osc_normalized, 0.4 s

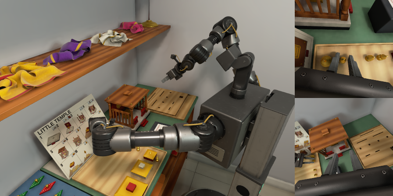R 505 -46 349, 70 8 -71, 11 -99 0, 34. L 567 303 33, 4 -64 -77, -100 -6 0, 26. Base. Camera -200 847 884, 60 -62 -51, -72 -69 0

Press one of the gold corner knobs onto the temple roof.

[0.000, 0.000, 0.000, 0.000, 0.000, 0.000, 0.38, 0.003, 0.000, 0.002, 0.000, 0.000, 0.000, 1.00, 0.000, 0.000, 0.000]
